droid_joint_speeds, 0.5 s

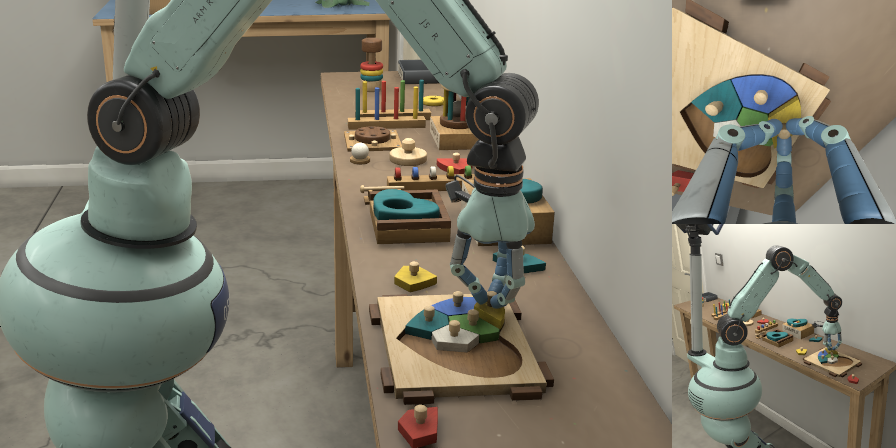R joints 25 27 104 5 42 -24, 430 -206 46, 0 0 -100, 100 -8 0, 7, tips 0 -11 145, 10 6 145, -11 6 145. Torso joints 275. Base. Camera 163 -1259 613, 6 92 -40, 100 -7 -1

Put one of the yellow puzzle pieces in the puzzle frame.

[0.00, 0.01, 0.02, 0.00, -0.03, -0.01, 0.88, 0.000, 0.000, 0.000, 0.000, 0.000, 0.000, 0.000, 0.000, 0.000, 0.000, 0.000, 0.000, 0.000]
